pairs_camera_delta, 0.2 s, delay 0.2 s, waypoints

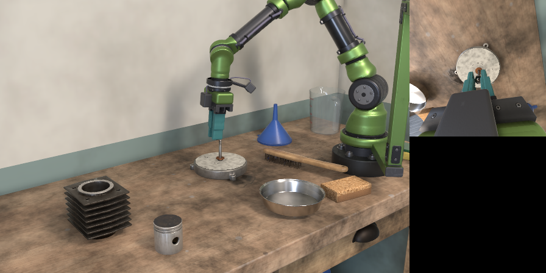R 29 -8 1322, -7 96 28, -37 -28 89, 16. Camera 509, -2 -95 -31

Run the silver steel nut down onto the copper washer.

position x=+4 y=+4 z=+5 rotation rx=+0.0 ry=+0.0 rz=+0.0 grip=-16
